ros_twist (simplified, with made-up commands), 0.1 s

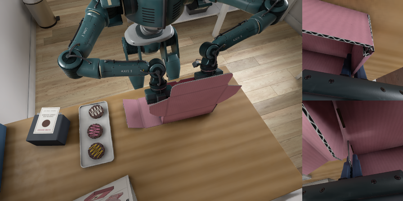R 496 -120 38, 48 -4 -88, 7 100 -1, 2. L 477 110 40, 51 -2 -86, 4 100 1, 8. Base. Camera 796 -254 724, -48 14 -87, 29 96 -1

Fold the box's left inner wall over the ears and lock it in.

right_twist: {linear: {x: 0.000, y: 0.000, z: 0.000}, angular: {x: 0.00, y: 0.00, z: 0.00}}
right_gripper: {position: 0.000}
left_twist: {linear: {x: 0.000, y: 0.000, z: 0.000}, angular: {x: 0.00, y: 0.00, z: 0.00}}
left_gripper: {position: 0.005}
cmd_vel: {linear: {x: 0.000, y: 0.000}, angular: {z: 0.00}}
